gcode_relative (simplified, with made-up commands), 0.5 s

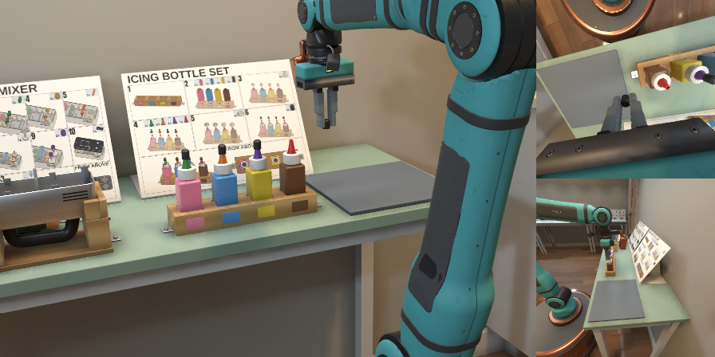R 428 -166 185, 0 -2 -100, 39 92 -2, 14. Camera -494 848 506, 70 -64 -31, -68 -73 -4

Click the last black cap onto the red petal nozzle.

G91 G1 X21.7 Y43.8 Z-2.9 A0.0 B0.0 C0.0 S0.0
